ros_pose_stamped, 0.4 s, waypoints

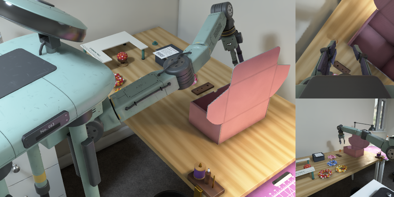R 920 -196 170, 16 -35 -92, -91 -41 0, 51. Base. Camera -297 -716 943, 61 52 -60, 64 -77 -1
pose: {position: {x: 0.9202, y: -0.1963, z: 0.1702}, orientation: {x: 0.823, y: -0.533, z: 0.165, w: 0.108}}
gripper: {position: 0.0506}
base: {forward: 0.0000, left: 0.0000, turn_left: 0.000}

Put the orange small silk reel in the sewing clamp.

pose: {position: {x: 0.9187, y: -0.1960, z: 0.1724}, orientation: {x: 0.822, y: -0.533, z: 0.166, w: 0.108}}
base: {forward: 0.0527, left: -0.0111, turn_left: 0.016}
